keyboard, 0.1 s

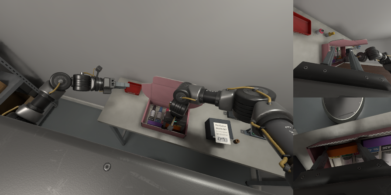R 155 751 269, 0 99 -14, -96 4 27, 89. L -112 556 425, 88 42 23, 48 -79 -39, 44. Base. Head 15 58. Camera 795, 0 84 54, 100 0 0

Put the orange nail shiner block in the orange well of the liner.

R> d1 f4 s1 i2 x4
